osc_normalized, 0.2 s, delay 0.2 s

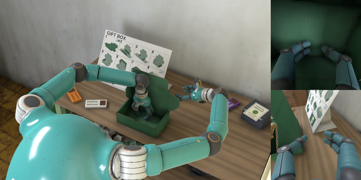R 685 -150 916, 21 86 -47, 97 -24 -1, 44, tips 0 -31 146, 12 30 147, -12 30 147. L 571 8 780, 8 0 -100, -4 100 0, 29, tips 0 24 145, 12 -22 146, -12 -23 147. Base. Camera -532 -623 2032, 65 40 -65, 52 -85 0

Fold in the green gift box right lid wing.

[-0.125, -0.040, 0.002, 0.001, -0.002, 0.111, 0.30, 0.000, 0.000, 0.000, 0.000, 0.000, 0.000, 0.000, 0.000, 0.000, 0.000, 0.001, -0.014, 0.000, 0.000, 0.000, 0.50, 0.000, 0.000, 0.000, 0.000, -0.006, 0.001, 0.000, 0.000, 0.000, 0.000, 0.000, 0.000]
